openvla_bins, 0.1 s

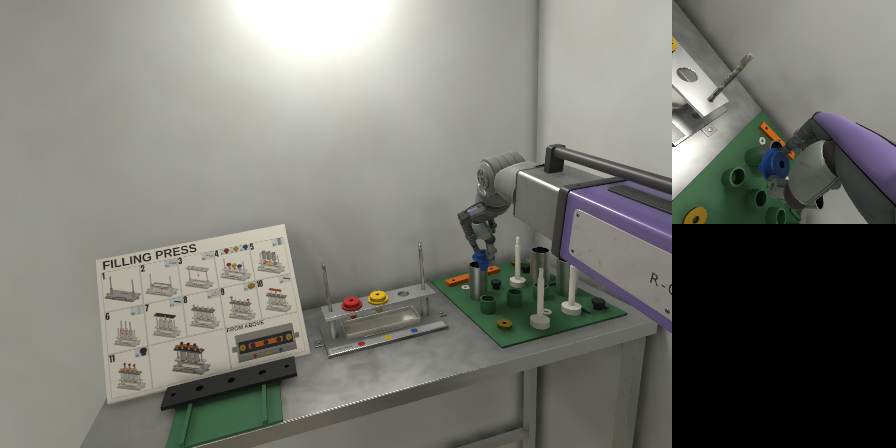R 329 62 828, 37 87 33, -25 -25 94, 13, tips 15 25 122, 15 73 123, 7 33 74, -8 29 67, -17 31 59. Base. Camera 1366, -14 -95 -29

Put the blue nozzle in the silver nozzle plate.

118 113 123 128 128 128 0 129 130 127 129 126 127 128 128 128 128 128 128 127 128 126 128 128 128
